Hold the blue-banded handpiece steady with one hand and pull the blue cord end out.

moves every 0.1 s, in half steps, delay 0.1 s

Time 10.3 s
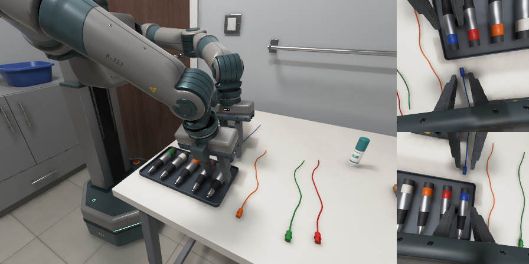C528 R513585351527592528587489451040e422481342 L527588380514599492414516549040e494512467

R458376501 L471376544
R450386499 L471386550
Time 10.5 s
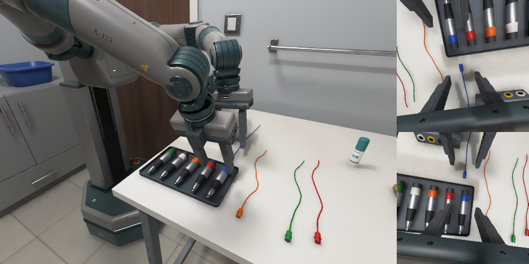C528 R511576351527592528587489451060e418475342 L526579382514599492414516548060e497506470

R460420498 L478420543
R475456498
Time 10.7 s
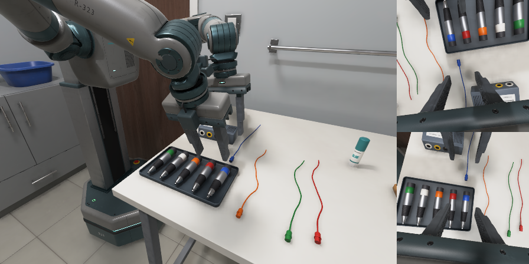C528 R507567351527592528586489451060e413470342 L524570386515599492414517549060e501499475

L493482513
L497494506
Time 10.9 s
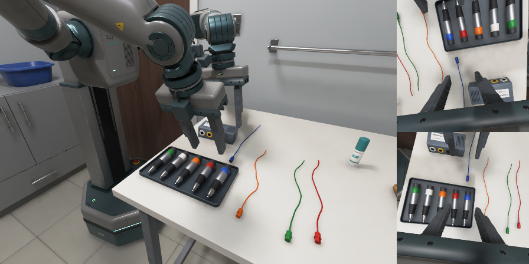C528 R505564351527592528587489451060e409468342 L523567388514599492414516549060e503495478

hold
hold
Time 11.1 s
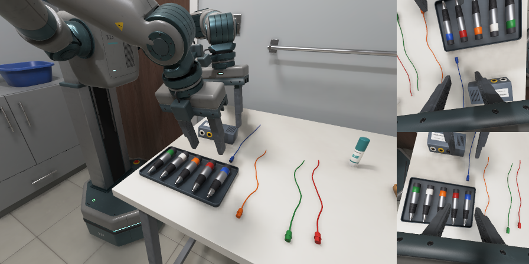C528 R505564350527592528587490451060e409468342 L523566388514599492414516549060e503495478

hold
hold
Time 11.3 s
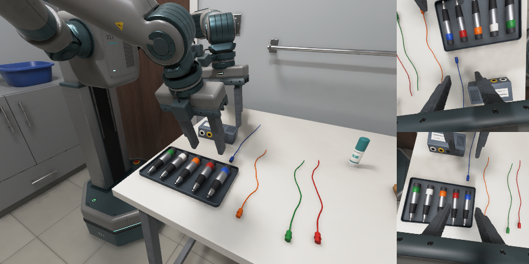C528 R505564350527592528587490451060e409468342 L522566388514599492414516549060e504495478

hold
hold
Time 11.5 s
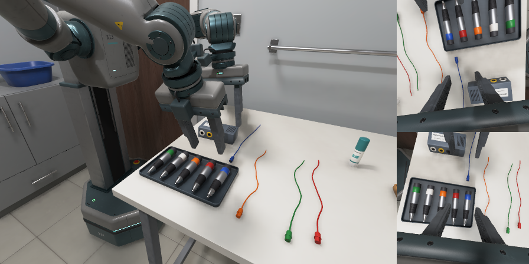C528 R505563350527592528587490451060e409468342 L523566388514599492414516549060e504495478

hold
hold
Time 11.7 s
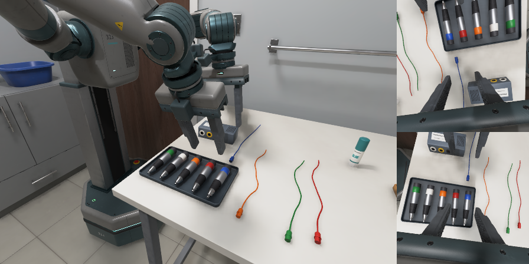C528 R505564350527592528587490451060e409468342 L523566388514599492414516549060e504495478

hold
hold
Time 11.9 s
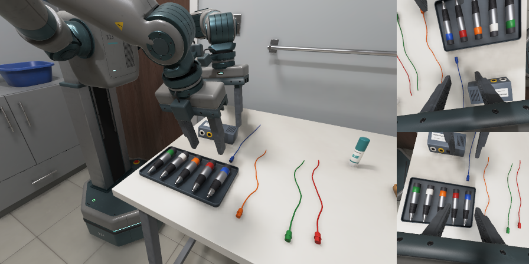C528 R505564350527592528587490451060e409468342 L522566388514599492414516549060e504495478

hold
hold
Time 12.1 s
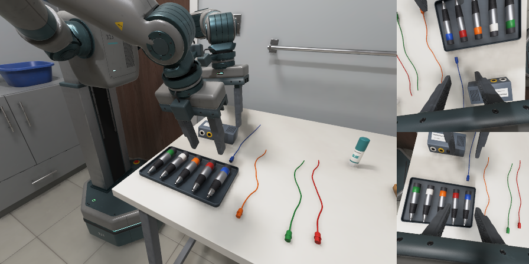C528 R505564350527592528587490451060e409468342 L522566388514599492414516549060e504495478

done
